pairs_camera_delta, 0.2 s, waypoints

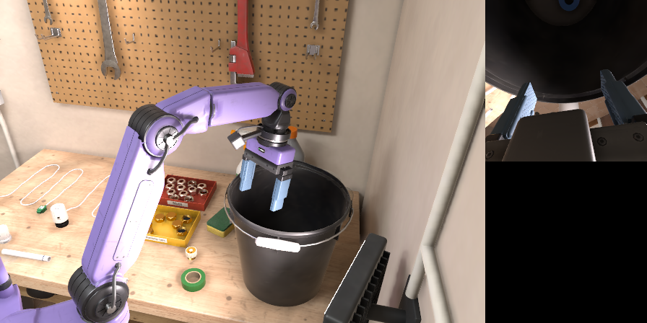R 39 70 856, -16 90 40, 67 39 -63, 85. Camera 796, 0 -85 -52

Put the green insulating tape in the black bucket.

position x=-44 y=-12 z=-17 rotation rx=+0.5 ry=-1.2 rz=-1.9
